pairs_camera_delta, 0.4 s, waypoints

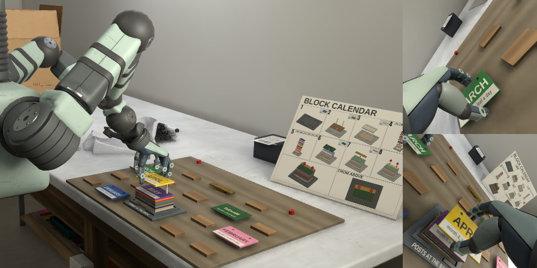R -126 116 1435, 0 97 25, 80 -15 58, 54, tips 13 3 104, 20 70 105, 5 70 105, -8 35 49. L -177 112 1732, -3 96 26, -79 14 -60, 56, tips 13 -5 104, 20 -73 105, 5 -73 105, -8 -34 55. Base. Camera 566, 4 -97 -25

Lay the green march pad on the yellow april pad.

R: position x=-1 y=+23 z=+6 grip=-15 thumb thumb_x=+0 thumb_y=+7 thumb_z=+0 index index_x=+0 index_y=-4 index_z=+0 middle middle_x=+0 middle_y=-3 middle_z=-1 ring ring_x=+0 ring_y=+0 ring_z=+1 | L: position x=+0 y=+0 z=+0 rotation rx=-0.1 ry=+0.0 rz=+0.0 grip=-16 thumb thumb_x=+0 thumb_y=-9 thumb_z=+0 index index_x=+0 index_y=+4 index_z=+0 middle middle_x=+0 middle_y=+2 middle_z=+0 ring ring_x=+0 ring_y=+0 ring_z=-2 | base forward=+0 left=+0 turn_left=+0.0
